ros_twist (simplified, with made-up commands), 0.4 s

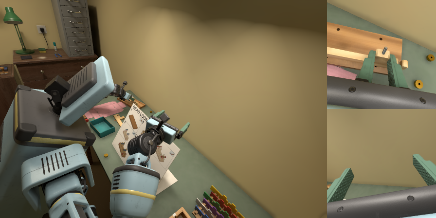R 505 -313 383, 94 35 -7, 35 -94 -3, 110. L 654 352 93, 74 20 -64, 26 -97 0, 23. Base. Camera 124 -678 770, 55 63 -55, 80 -59 11

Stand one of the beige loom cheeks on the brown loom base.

right_twist: {linear: {x: 0.000, y: 0.000, z: 0.000}, angular: {x: 0.00, y: 0.00, z: 0.00}}
right_gripper: {position: 0.110}
left_twist: {linear: {x: -0.001, y: 0.001, z: -0.026}, angular: {x: 0.00, y: 0.00, z: 0.00}}
left_gripper: {position: 0.000}
cmd_vel: {linear: {x: 0.000, y: 0.000}, angular: {z: 0.000}}
